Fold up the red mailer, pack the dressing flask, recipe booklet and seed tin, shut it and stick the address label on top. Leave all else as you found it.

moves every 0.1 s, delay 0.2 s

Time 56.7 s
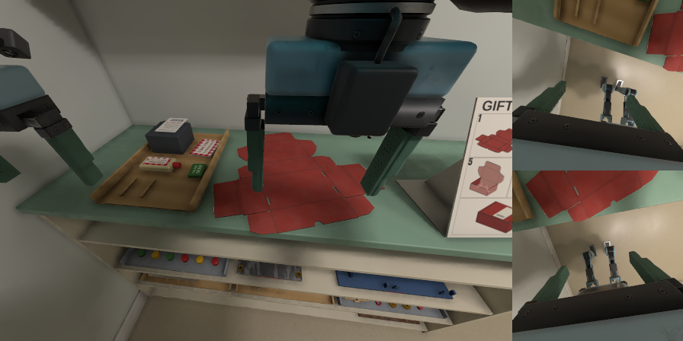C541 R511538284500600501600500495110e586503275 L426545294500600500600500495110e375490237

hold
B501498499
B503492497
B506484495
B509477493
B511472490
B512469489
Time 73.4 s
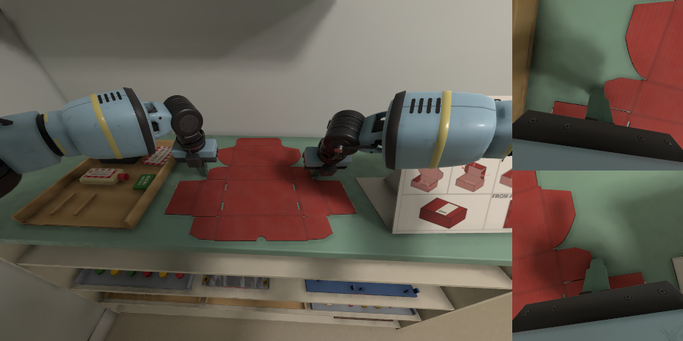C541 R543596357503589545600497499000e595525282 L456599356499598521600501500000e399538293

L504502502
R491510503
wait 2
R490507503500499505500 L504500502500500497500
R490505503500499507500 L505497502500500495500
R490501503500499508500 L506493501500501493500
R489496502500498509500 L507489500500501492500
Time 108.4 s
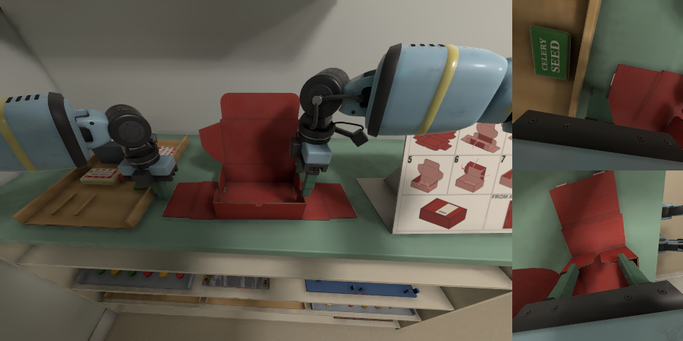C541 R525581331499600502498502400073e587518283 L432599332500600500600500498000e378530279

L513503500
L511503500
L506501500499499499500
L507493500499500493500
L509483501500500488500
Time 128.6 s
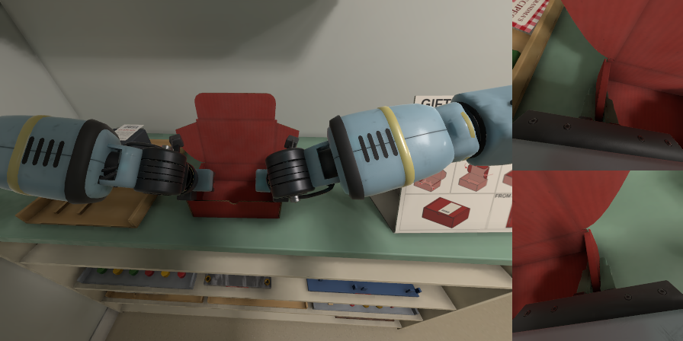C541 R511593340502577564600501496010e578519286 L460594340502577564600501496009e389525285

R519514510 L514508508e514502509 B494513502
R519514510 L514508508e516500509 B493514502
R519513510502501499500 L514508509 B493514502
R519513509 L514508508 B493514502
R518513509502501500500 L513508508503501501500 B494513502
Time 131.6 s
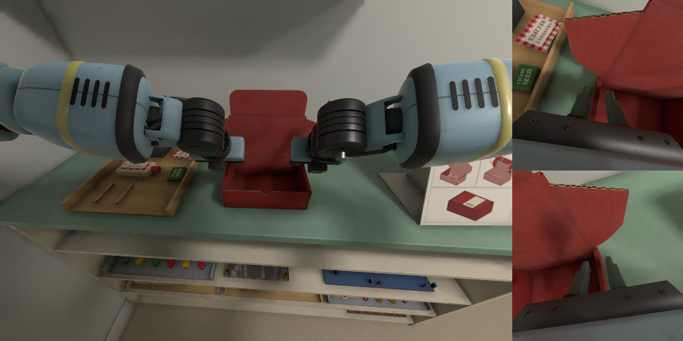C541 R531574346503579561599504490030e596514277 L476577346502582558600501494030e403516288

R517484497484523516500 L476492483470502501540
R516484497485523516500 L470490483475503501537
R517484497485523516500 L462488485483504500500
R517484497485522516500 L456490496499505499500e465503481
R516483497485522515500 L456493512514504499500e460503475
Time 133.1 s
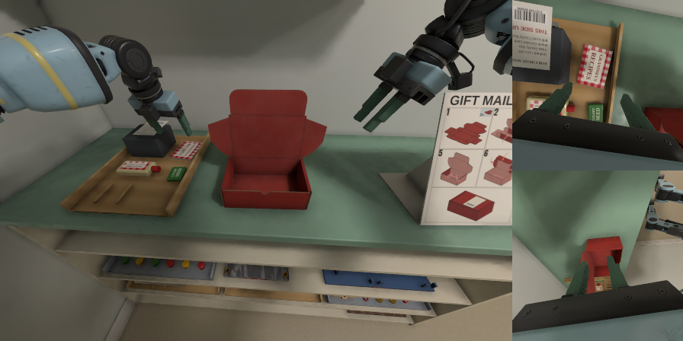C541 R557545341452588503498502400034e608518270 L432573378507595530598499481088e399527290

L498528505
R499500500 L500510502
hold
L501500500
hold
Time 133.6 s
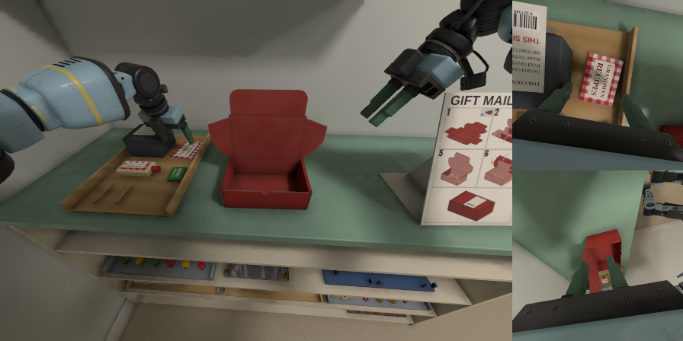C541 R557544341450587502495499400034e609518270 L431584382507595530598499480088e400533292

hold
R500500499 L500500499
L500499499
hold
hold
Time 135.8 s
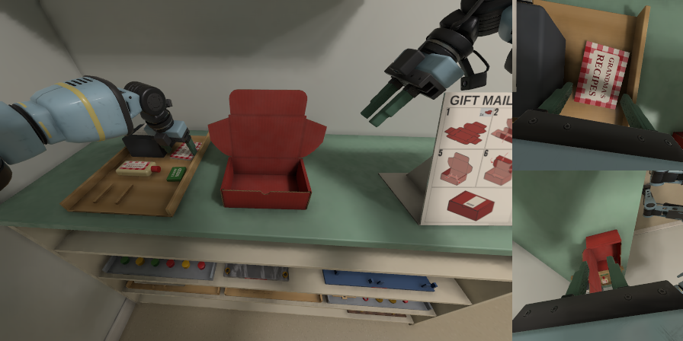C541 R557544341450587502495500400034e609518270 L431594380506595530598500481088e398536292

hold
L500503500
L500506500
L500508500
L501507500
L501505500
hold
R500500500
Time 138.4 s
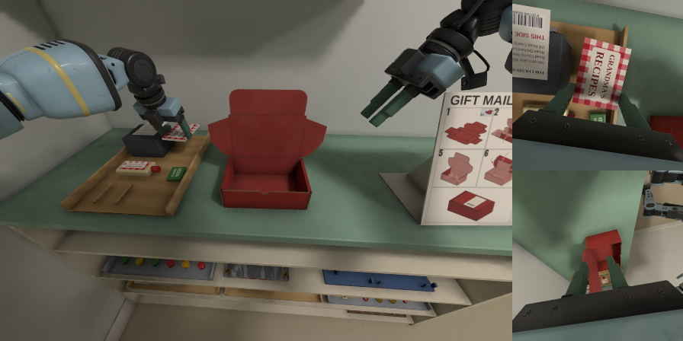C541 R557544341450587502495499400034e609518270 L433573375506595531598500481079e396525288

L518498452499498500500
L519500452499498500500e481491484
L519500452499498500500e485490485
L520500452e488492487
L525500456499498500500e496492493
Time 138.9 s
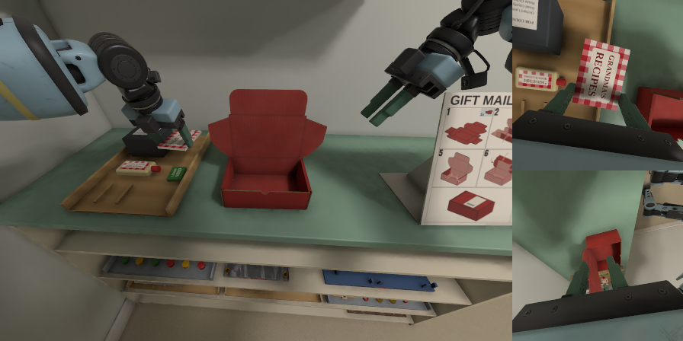C541 R557544341450587502495499400034e609518270 L444570347505595531599500485079e384520279

L533500464499498500500e507490501
L542501477499497500500e521489511
L548502489500497500500e532491518
L551502495500497500500e540491520
L551502497500497500500e541492518
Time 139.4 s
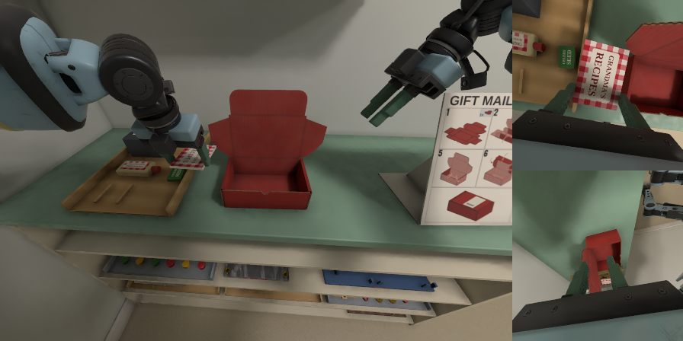C541 R557544341450587502495500400034e609518270 L462570334503595531599500489079e391515282

L552502498500498499500e544494517
L552504498500498499500e545497515
L551505498e546499513
L550507498e547501511
L551507498500499500500e548502508
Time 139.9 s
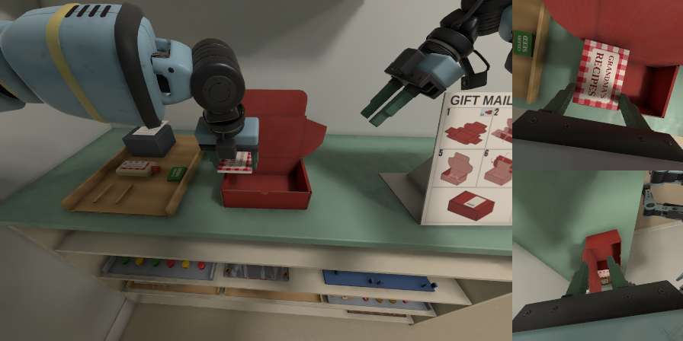C541 R557544341450587502495499400034e609518270 L493572332502595530600500494079e416512290

L547506498
L529504499
hold
hold
hold
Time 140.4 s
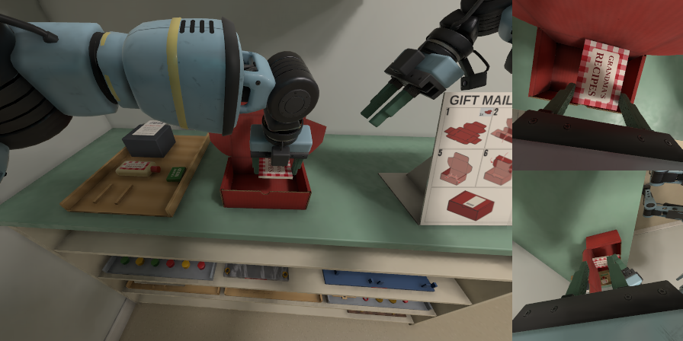C541 R557544341450587502495500400034e609518270 L508575331501595530600500495079e434514293

hold
hold
L501499500
hold
hold
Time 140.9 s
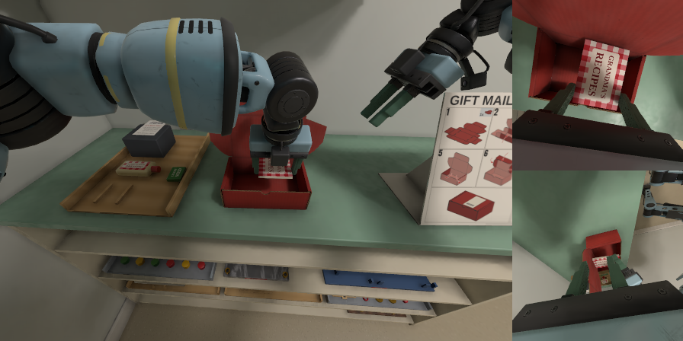C541 R557544341450587502495500400034e609518270 L509575331502595530600500495079e433514293

hold
L500519501501499500500
L500538502
L500546501500499500500e504521508
L500543501e505517506
L500533500
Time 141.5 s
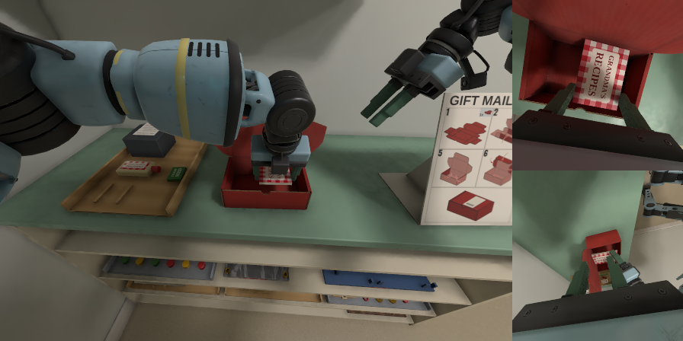C541 R557544341450587502495500400034e609519270 L509585332501595531600500496079e434520295

L500520499
L500509499
hold
hold
L500501500499500500510
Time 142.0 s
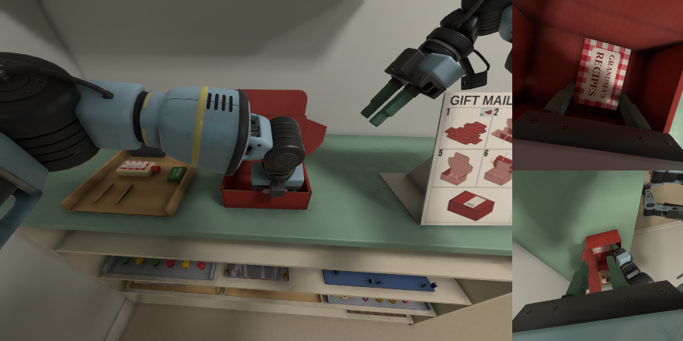C541 R557544341450587502495500400034e609518270 L509597332501595532600500496079e435524297

L500501500499500500508
hold
hold
L500498500
L500486500
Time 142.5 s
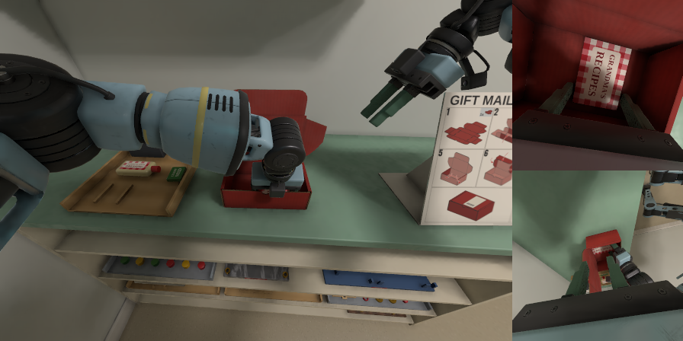C541 R557544341450587502495500400034e609518270 L509598332501595531600500496087e435524297

L500472500
L500464500
L500462500e498481493
L500461500e499480492
L497463500499502500500e495483493
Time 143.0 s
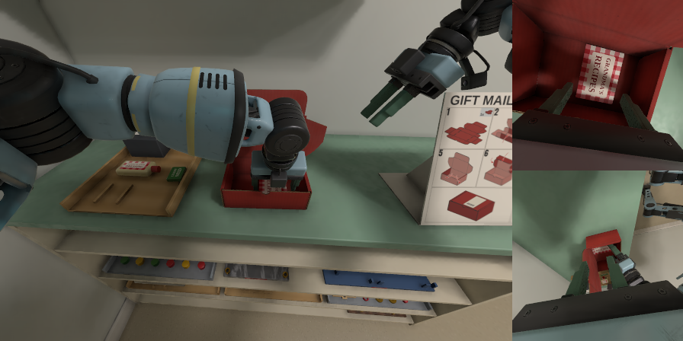C541 R557544341450587502495500400034e609518270 L509586332501595531600500496087e434518294

L479477501493510501500
L459489502487518503494
L449497502484522504500
L448497502485524504500e465510499
L448497502488525504500e467506496
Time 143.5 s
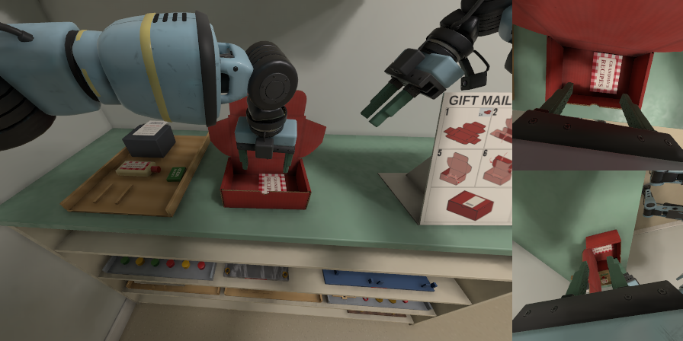C541 R557544341450587502495500400034e609518270 L494572332503599515596501473081e421517293

L449496503491527503500
L449496504495529502500
L449497505498530502500
L450497506500530501500e468506489
L451498510500530500500e470506488
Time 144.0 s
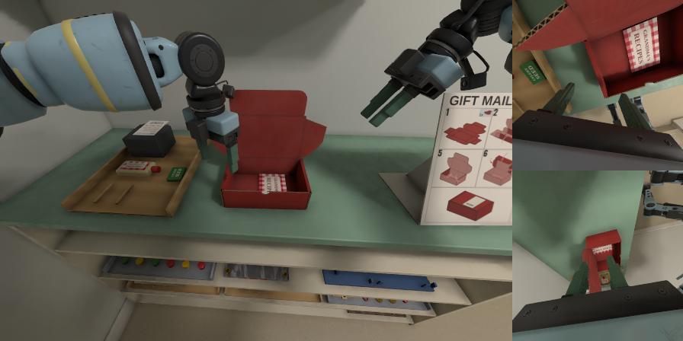C541 R557544341450587502495500400034e609518270 L466570334501600500571500429081e403521290

L455501518500530500500e480506492
L459503527501530500500
L462508532501529501500
L466514533500526501500
L478528524500518500500
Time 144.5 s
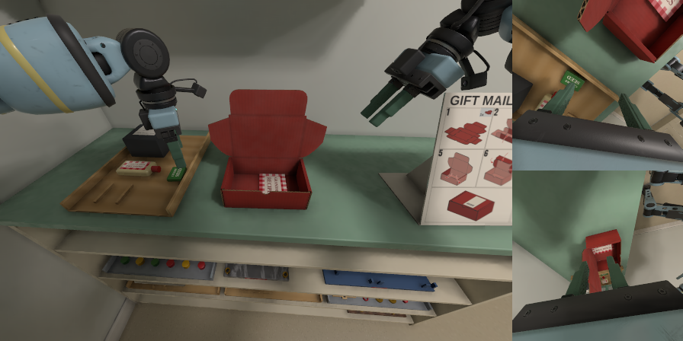C541 R557544341450587502495500400034e609518270 L442571346501600500522500403081e393526287

L489538512501510500500
L496528504
L500510501
hold
hold
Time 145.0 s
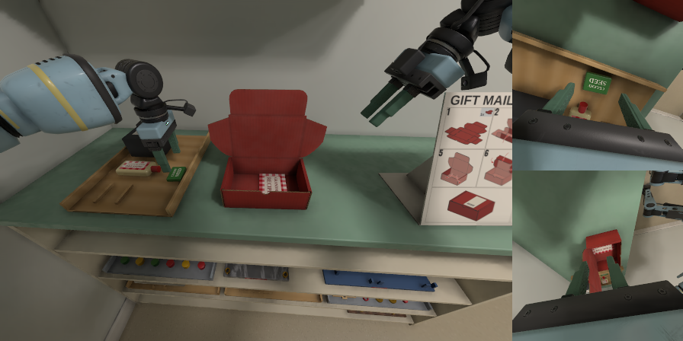C541 R557544341450587502495499400034e609518270 L436584352501600500504500400081e392533288

L498507500500505500500e499498499
L496514500500510500500e497503499
L497518500500508500500
L499520500
L500517500
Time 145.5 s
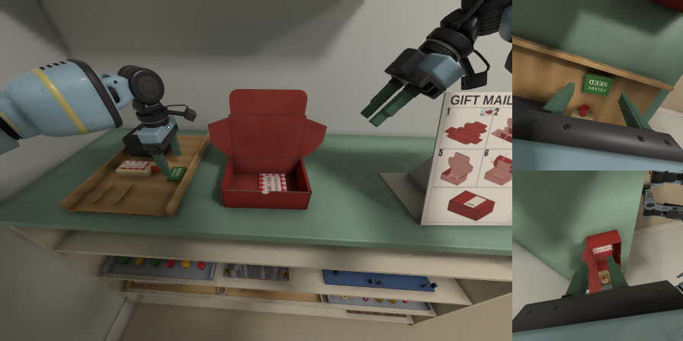C541 R557544341450587502495500400034e609518270 L435588352500600500495500400081e391534288

L500513500
L500510500
L500510500
L500506500
L500502500
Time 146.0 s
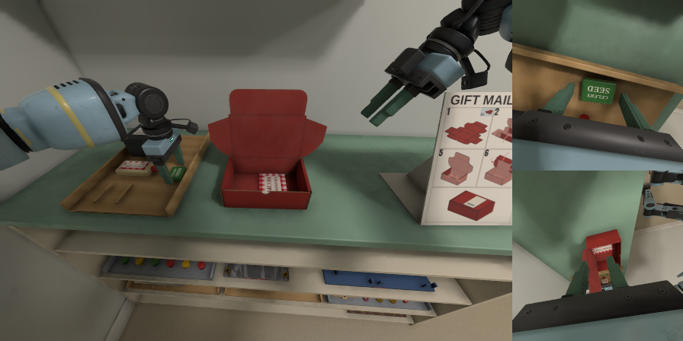C541 R557543341450587502495500400034e609518270 L435595352500600500494500400081e391538289

hold
hold
L500500500500500500494
hold
L500500500500500500494
L500500500500500500494
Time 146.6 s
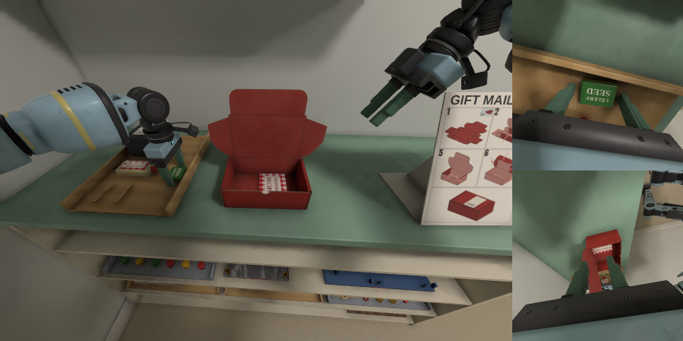C541 R557544341450587502495500400034e609518270 L435597352500600500494500400075e391538289

L500500500500500500494
L500500500500500500494
L500500500500500500494
L500500500500500500494
hold
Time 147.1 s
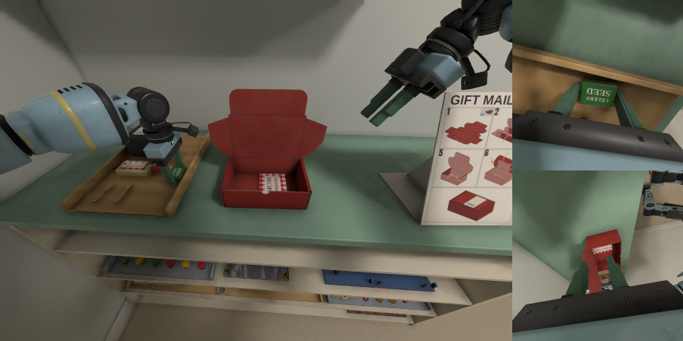C541 R557544341450587502495500400034e609518270 L435597352500600500494500400061e391538289

L500500500500500500494
L500493500
L500482500
L501468500e503483499
L501457499
L504454495
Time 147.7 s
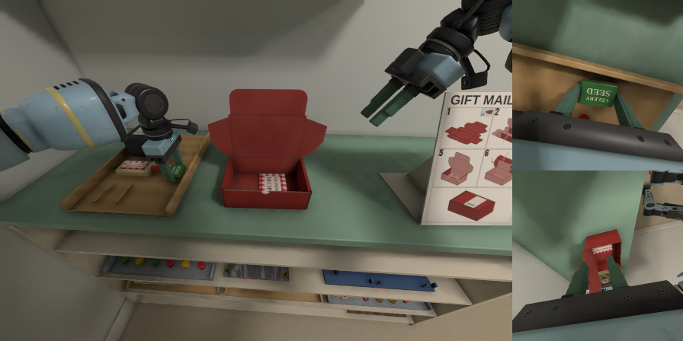C541 R557544341450587502495500400034e609518270 L435589352500600500494500400061e391535288

L511459487
L520469478
L528484469e497489495
L534495467e500491497
L539499470499499500500e508492502
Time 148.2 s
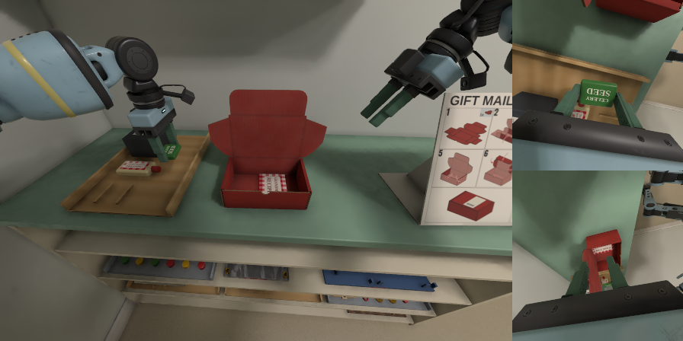C541 R557544341450587502495499400034e609519270 L441571345500600500494500400061e391526286

L543501478
L547501489
L549504498
L550506504500499500500e541497515
L549509507
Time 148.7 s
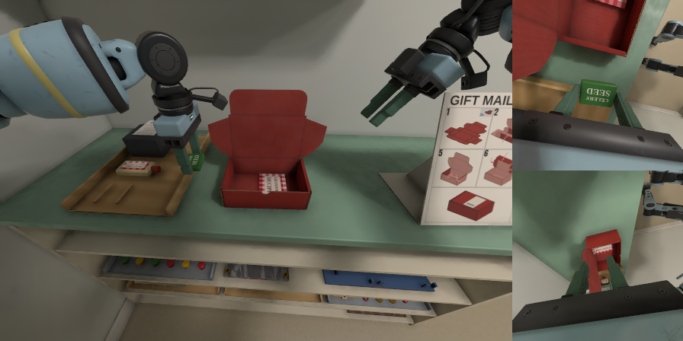C541 R557544341450587502495500400034e609518270 L464571334500600499495499400061e403524291

L548510510
L537509509
L517504504
hold
L498499500
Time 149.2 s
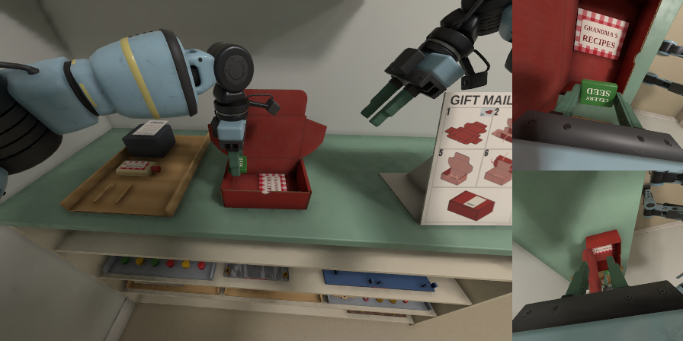C541 R557544341450587502495499400034e608518270 L487575337500600499496499400061e421525296

hold
L500510501
L499528501
L497541500e494517503
L498544500e496517503
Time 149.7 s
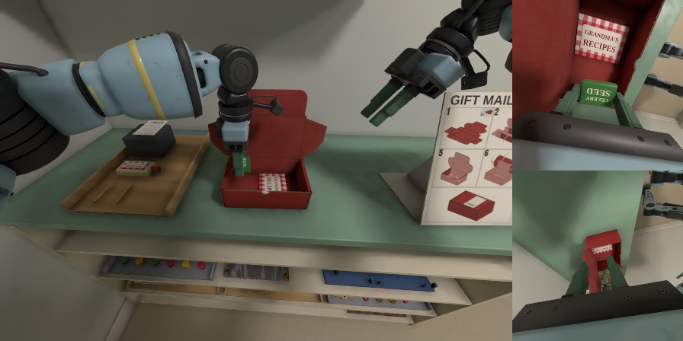C541 R557544341450587502495500400034e609518270 L487581337500600500496500400061e421528297

Re500498499 L500537500
L501525500
L500513500
hold
L500501500
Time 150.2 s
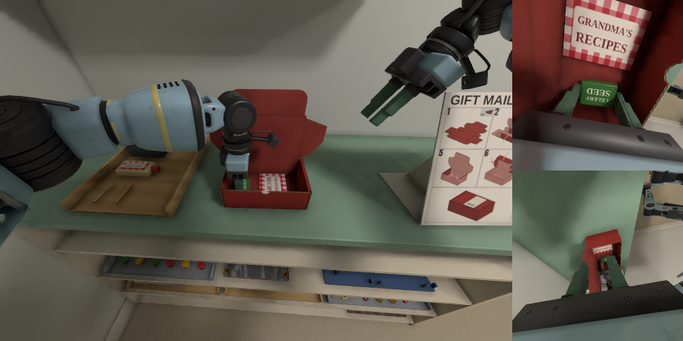C541 R557544341450587502495500400034e609518270 L486598337500600500496500400061e420535298

hold
hold
L500500500500500500510
L500500500500500500507
hold
hold
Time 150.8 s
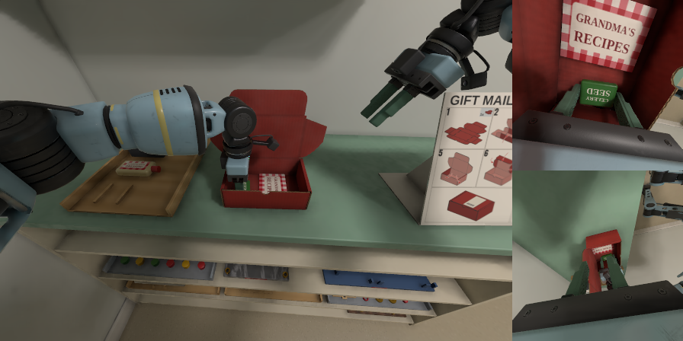C541 R557544341450587502495500400034e609518270 L486598337500600500496500400068e420535298

L500492500
L500478500
L500467500
L500463500
L500462500
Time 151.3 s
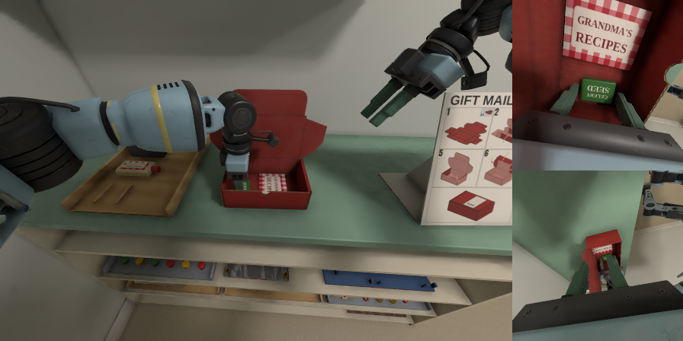C541 R557544341450587502495500400034e609518270 L487592337500600500496500400068e420532298

L500462500
L489469498e492483494
L469482495e472488491
L454491495500500500508e458495488
L449495496e457499487
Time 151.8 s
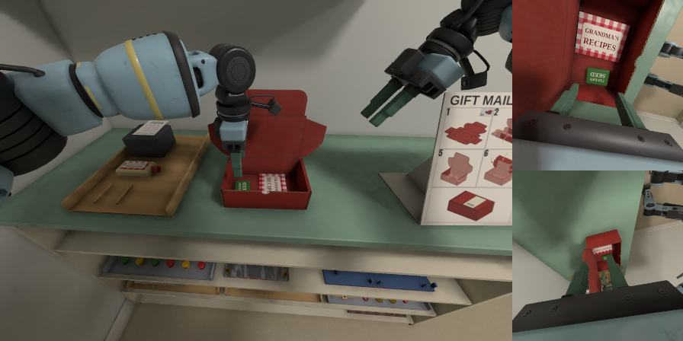C541 R557544341450587502495500400034e608518270 L483573337500600500496500400068e415524295

L449495498500501500500e458502485
L451495500e464501485
L451496503
L451497508
L452499514500501500500
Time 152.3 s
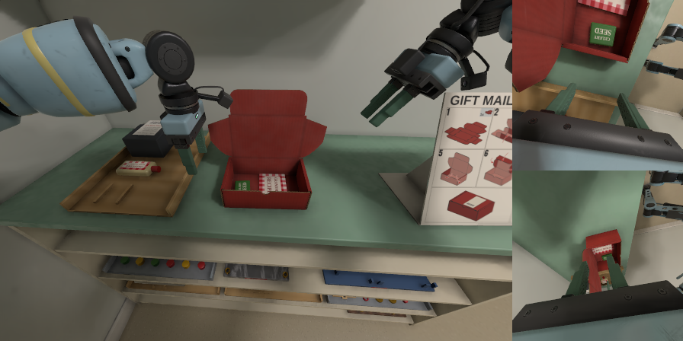C541 R557544341450587502495500400034e609518270 L453570336500600500495500400076e394524287

L453501519
L455503521e489502493
L454503522
L455502522
L455503521
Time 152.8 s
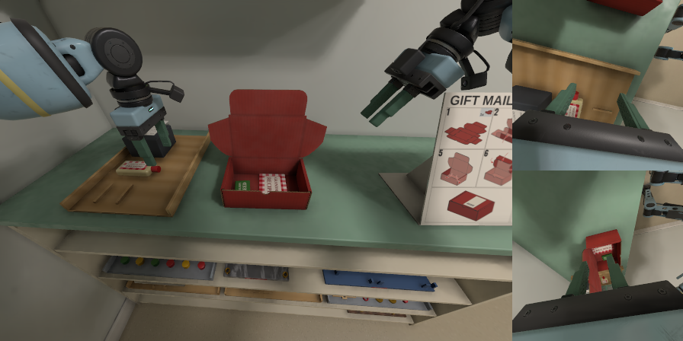C541 R557544341450587502495500400034e609518270 L430570345500600500494500400076e385527282

L455505521
L456507522
L465518518e503506504
L479534511
L491533505
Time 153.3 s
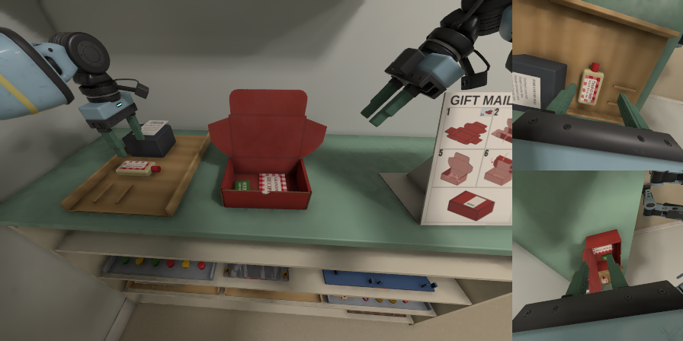C541 R557544341450587502495500400034e609518270 L405575357500600499494499400076e385531283

L497517502
hold
hold
hold
L501513499500501500500
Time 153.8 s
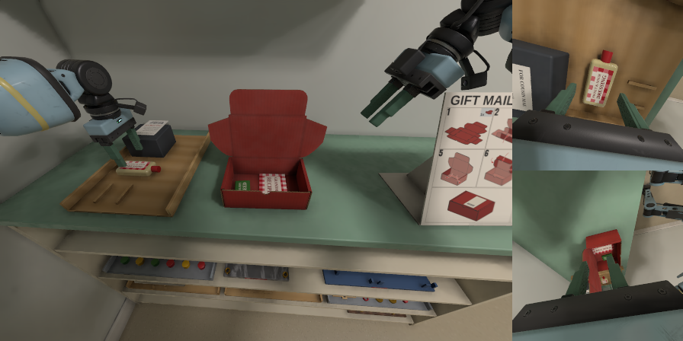C541 R557544341450587502495500400034e609518270 L402583359500600500494500400076e384534284

L503524498
L502524499
L501517500
L500515500
L500514500
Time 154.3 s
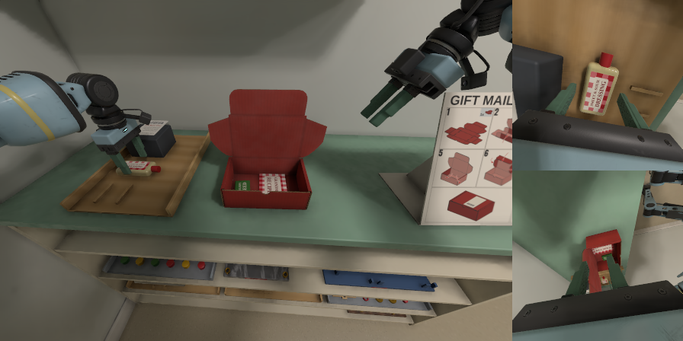C541 R557544341450587502495500400034e609518270 L403593358500600500493500400076e383539283

L500509500
hold
hold
hold
L500500500500500500494
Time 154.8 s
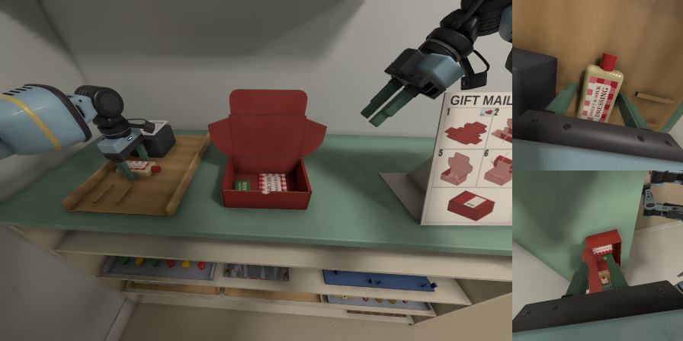C541 R557544341450587502495500400034e609518270 L403597358500600500493500400076e383540283

hold
L500500500500500500494
hold
L500500500500500500494
hold
L500500500500500500494
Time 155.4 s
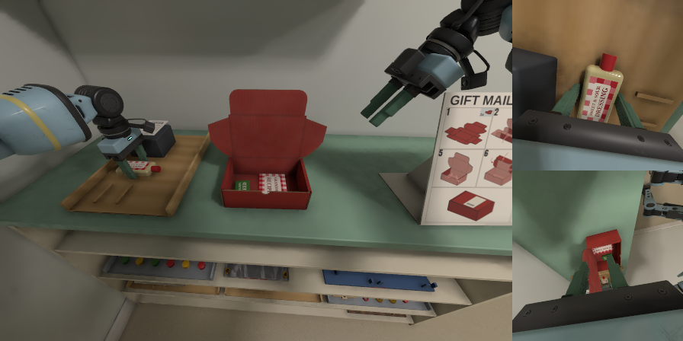C541 R557544341450587502495500400034e609518270 L403597358500600500493500400058e383540283

hold
hold
hold
L500493500500500500494
L500482500e501489500
L501467500e503482499
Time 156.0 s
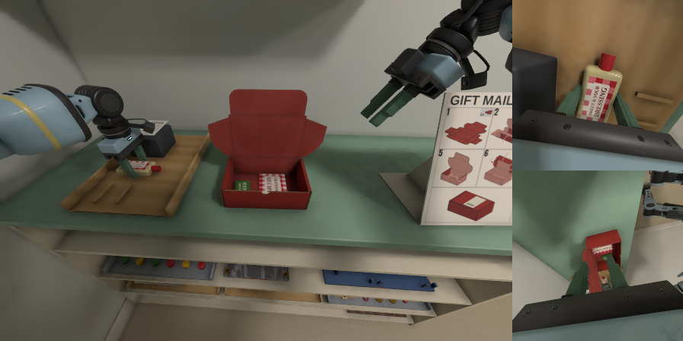C541 R557544341450587502495499400034e609518269 L403595358500600500493500400056e383540283

L501454499
L507452496
L519458490
L532472484
L541486479e498491496
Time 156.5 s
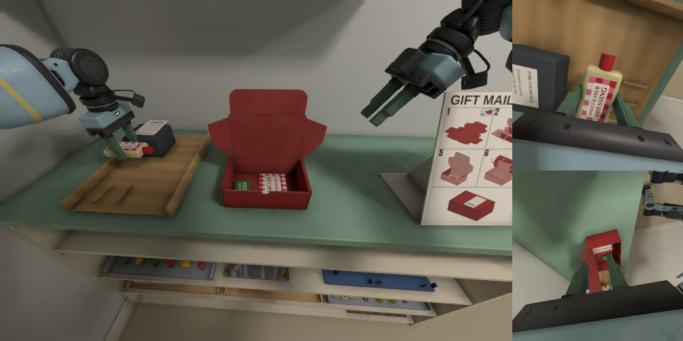C541 R557543341450587502495500400034e609518270 L407574356500600500493500400056e384530283

L545496476e498493496
L547499475e501495499
L547499475e505497503
L548499475e508497505
L548499477e513493507
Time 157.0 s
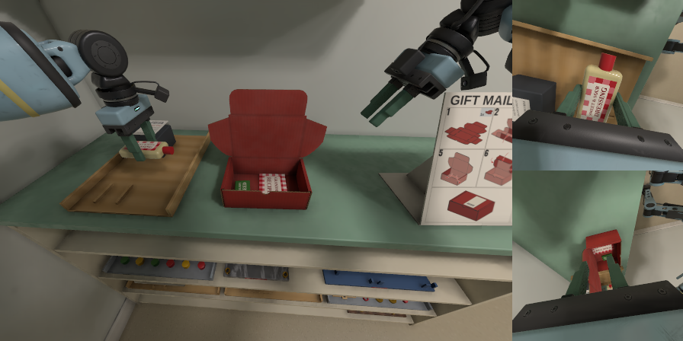C541 R557544341450587502495500400034e609518270 L433571342500600500493500400056e384527282

L549499480499499500500
L551499485
L553500491
L553501495e535495516
L552501498500499499500e537494514
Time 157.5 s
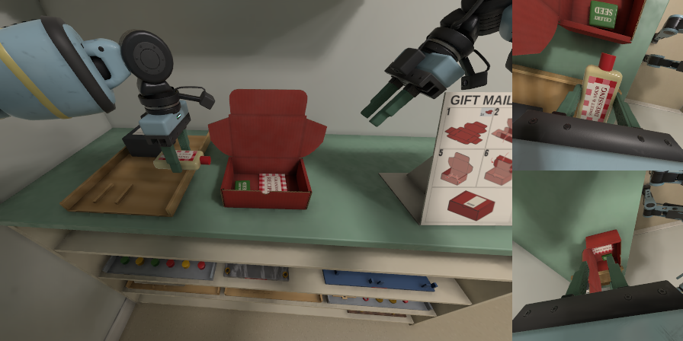C541 R557544341450587502495500400034e609518270 L458570334500600500494500400056e396524288

L553501499e541497514
L553503501e545499513
L553505503e548499511
L553506505
L552506505501499500500
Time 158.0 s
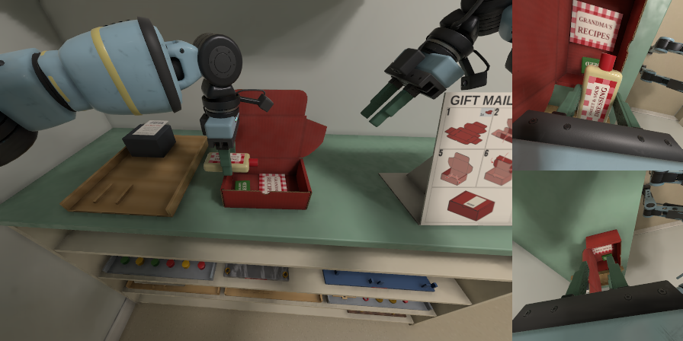C541 R557544341450587502495500400034e609518270 L487572334500600499495499400056e419523295

L551507506
L540506505
L519502502
hold
hold
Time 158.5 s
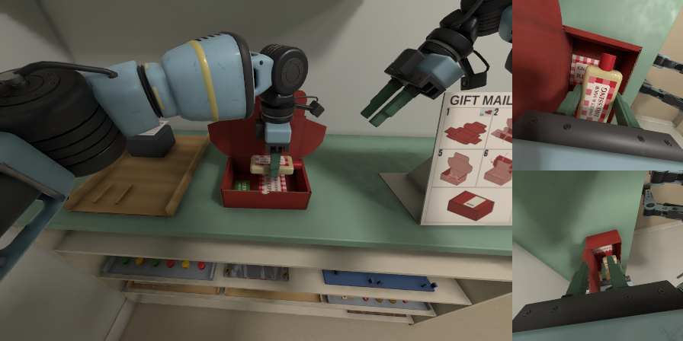C541 R557544341450587502495499400034e608518270 L509576336500600500496500400056e442526297

hold
hold
L500516500e498504501
L500533500e498514504
L500540500e497520505
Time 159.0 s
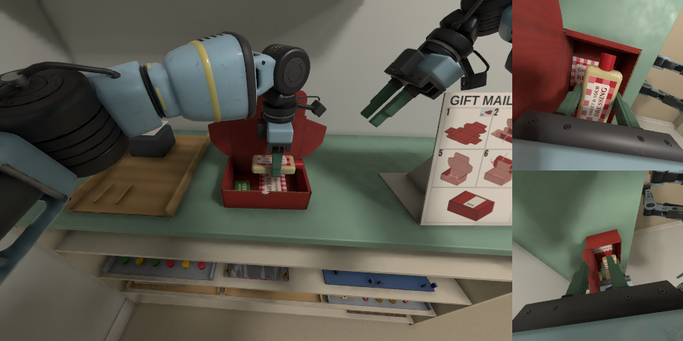C541 R557544341450587502495500400034e609518270 L509580336500600500496500400056e441527297

L500536501e499516504
L500528500
L500518500
L500508500
hold
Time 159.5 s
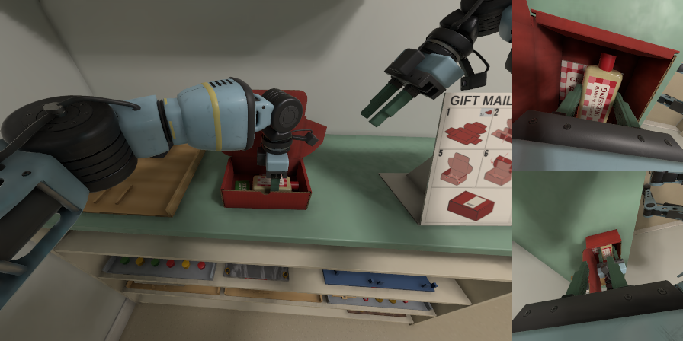C541 R557544341450587502495500400034e609518270 L509596336500600500496500400056e441535299

hold
L500500500500500500510
L500500500500500500508
hold
hold
L500498500
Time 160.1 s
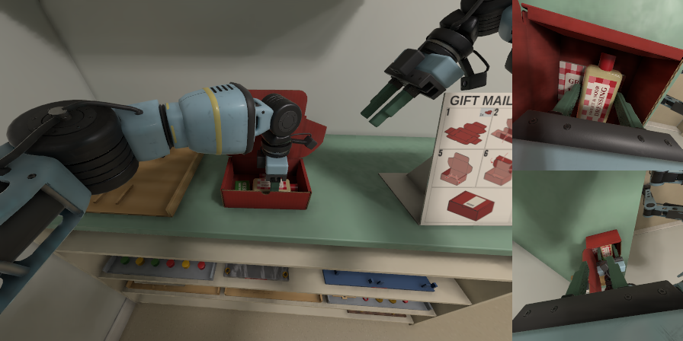C541 R557544341450587502495500400034e609518270 L509596336500600500496500400064e441535299

L500486500
L500472499
L500466499
R498500502 L500466500
R490504514500500502500 L500466500e503482495
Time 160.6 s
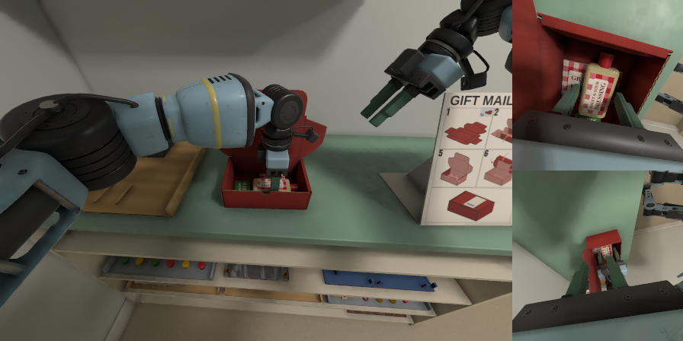C541 R557544341450587502495500400034e609518270 L509588336500600500496500400064e441531298

R480508527500500505500 L499465500501500499500e500481495
R475513531500499506500 L495461504507498492500e480478496
R474516529501499505500 L492456507513497484494
R474522519501500503500 L490454506516497481500
R475528509 L491453506516496481494
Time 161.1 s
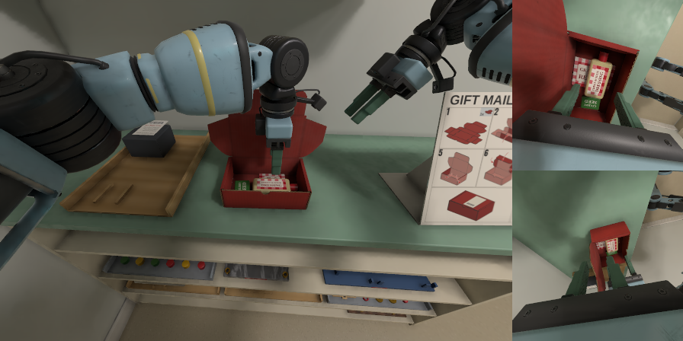C541 R548549353444583501496499400034e597522279 L507565337512599510499511401063e432520295

R481526503 L493452508515496482494e462487490
R487519501 L494452511513497484500e471489490
R493509500 L496455515508499490494e491488493
R498504500500500500494 L499458521503500496500
L501463527501500499494
